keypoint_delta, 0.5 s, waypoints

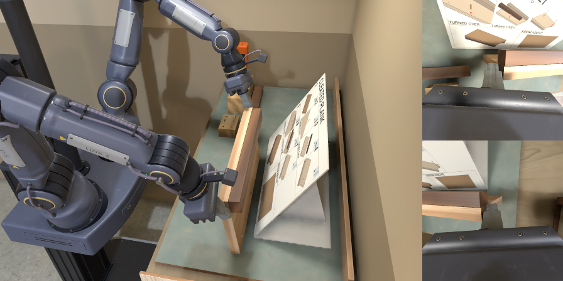R -7 617 531, 42 89 19, -12 26 -96, 0. L 83 618 925, 29 89 -35, -32 -26 -91, 0. Base. Camera 798, -3 61 79, 100 6 0

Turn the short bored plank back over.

R422536525504495510504499502 L419537511500494489504497496 B500500500
